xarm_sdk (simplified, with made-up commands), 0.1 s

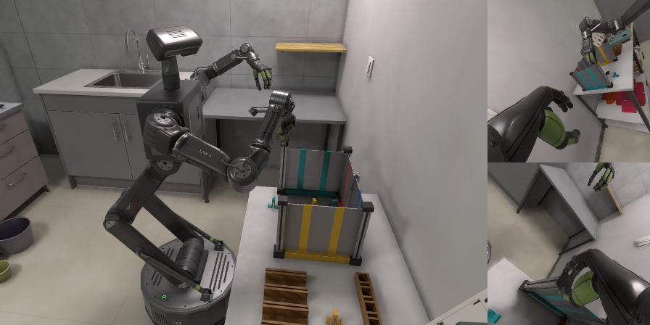R 453 3 253, 20 0 -98, -3 100 -1, 23, tips 17 27 124, 24 67 125, 3 65 125, -10 43 56, -22 42 51. L 341 425 337, 22 -26 -94, -60 72 -35, 44, tips 15 -17 124, 23 -76 125, 6 -76 125, -10 -40 66, -21 -39 60. Base. Camera 427 -1115 793, -10 86 -50, 99 12 0
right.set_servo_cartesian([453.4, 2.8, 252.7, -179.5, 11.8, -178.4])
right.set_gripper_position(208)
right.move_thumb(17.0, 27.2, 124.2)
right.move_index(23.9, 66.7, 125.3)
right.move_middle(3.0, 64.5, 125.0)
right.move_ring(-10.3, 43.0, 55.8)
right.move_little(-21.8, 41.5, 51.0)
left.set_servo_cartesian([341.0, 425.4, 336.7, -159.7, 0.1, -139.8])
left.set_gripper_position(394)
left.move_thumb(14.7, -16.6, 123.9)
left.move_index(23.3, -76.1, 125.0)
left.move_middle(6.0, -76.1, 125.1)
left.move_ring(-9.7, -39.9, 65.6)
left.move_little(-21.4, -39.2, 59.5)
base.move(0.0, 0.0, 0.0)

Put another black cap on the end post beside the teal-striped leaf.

right.set_servo_cartesian([454.1, 4.0, 248.8, -179.1, 10.6, -173.0])
right.set_gripper_position(74)
right.move_thumb(20.1, 69.2, 104.2)
right.move_index(21.2, 45.5, 116.9)
right.move_middle(5.1, 43.6, 114.6)
right.move_ring(-10.6, 42.8, 55.6)
right.move_little(-21.1, 40.7, 51.9)
left.set_gripper_position(397)
left.move_thumb(14.9, -16.3, 123.9)
left.move_index(23.3, -76.1, 124.8)
left.move_middle(6.0, -76.0, 125.1)
left.move_ring(-9.8, -39.9, 65.2)
left.move_little(-21.3, -39.2, 59.6)
base.move(-0.2, -0.2, 0.0)
